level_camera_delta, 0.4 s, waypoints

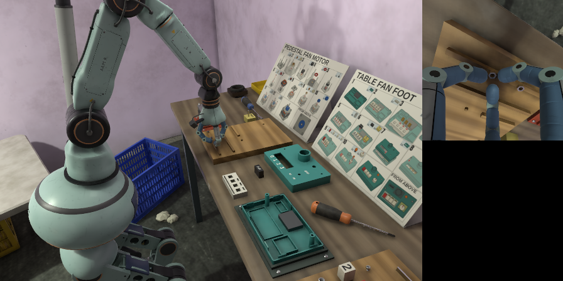R -42 593 1009, 0 100 0, -26 0 97, 17, tips 0 -16 132, 14 8 133, -14 8 133. Base. Camera 633, -5 50 87, 100 9 0

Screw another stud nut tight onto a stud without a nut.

R500508500500500500498t500502500i498499500m502499500 B500500500
